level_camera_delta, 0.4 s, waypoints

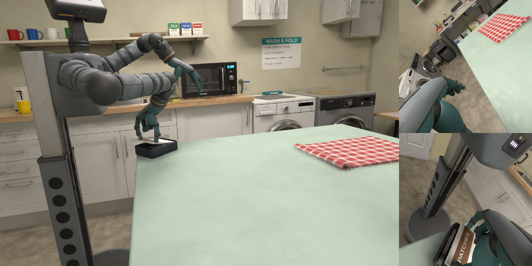R -197 228 863, 0 100 -6, -78 4 63, 45, tips 14 6 122, 16 88 119, 6 45 63, -10 43 56, -22 42 51. L -57 79 1028, 0 100 0, -98 0 -22, 96, tips 15 12 123, 21 -106 124, 4 -106 125, -13 -107 122, -28 -104 102. Camera 1149, -1 24 97, 100 6 0

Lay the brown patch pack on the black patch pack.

R501513501500500500484t502517498i501482497m500499500r501499501l500500500 L500500499500500500500
